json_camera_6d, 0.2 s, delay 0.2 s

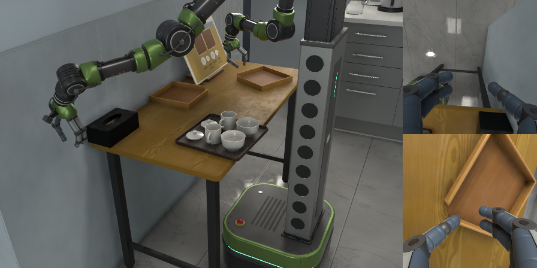R 211 -381 2219, 45 83 33, 86 -30 -41, 28, tips 0 -23 145, 12 22 146, -12 22 147. L -431 18 1358, 7 86 50, -87 -19 45, 52, tips 0 36 145, 12 -33 146, -12 -33 146. Base. Camera 826, -3 -88 -48
{"right": {"position": [0.211, -0.381, 2.219], "rotation": [0.244, -0.468, 0.849, 0.860, -0.300, -0.413], "gripper": 0.028, "thumb": [0.000, -0.023, 0.145], "index": [0.012, 0.022, 0.146], "middle": [-0.012, 0.022, 0.147]}, "left": {"position": [-0.431, 0.018, 1.358], "rotation": [-0.483, 0.466, -0.741, -0.873, -0.190, 0.449], "gripper": 0.052, "thumb": [0.000, 0.036, 0.145], "index": [0.012, -0.033, 0.146], "middle": [-0.012, -0.033, 0.146]}, "base": [0.000, 0.000, 0.000]}

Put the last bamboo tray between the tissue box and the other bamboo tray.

{"right": {"position": [0.237, -0.399, 2.247], "rotation": [0.554, -0.415, 0.722, 0.740, -0.151, -0.655], "gripper": 0.027, "thumb": [0.000, -0.023, 0.145], "index": [0.012, 0.022, 0.146], "middle": [-0.012, 0.022, 0.147]}, "left": {"position": [-0.431, 0.018, 1.358], "rotation": [-0.483, 0.466, -0.741, -0.873, -0.190, 0.449], "gripper": 0.052, "thumb": [0.000, 0.036, 0.145], "index": [0.012, -0.033, 0.146], "middle": [-0.012, -0.033, 0.146]}, "base": [0.000, 0.000, 0.000]}
